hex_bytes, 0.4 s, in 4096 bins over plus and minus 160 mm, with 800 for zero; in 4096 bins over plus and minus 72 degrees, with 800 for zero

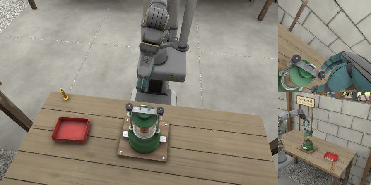R 15 503 414, -1 100 0, -40 0 -92, 43, tips 12 8 105, 18 64 105, 3 64 105. Base. Camera 868, -2 80 60, 100 2 0

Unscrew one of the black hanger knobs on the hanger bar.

8077FA8097FE8038048D980281F7FE80C7FA7FE8007FB800800800800
